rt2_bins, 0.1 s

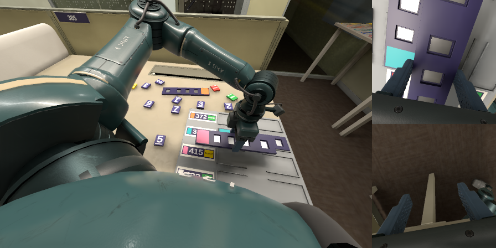R 551 -296 111, 1 -1 -100, -85 -53 0, 72. L 390 99 78, 0 0 -100, -83 -56 0, 63. Base. Head 42 49. Camera 87 52 461, 48 44 -76, 67 -74 0

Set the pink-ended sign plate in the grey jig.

0 128 128 128 128 128 128 89 132 111 125 128 128 126 133 128 128 128 128 128
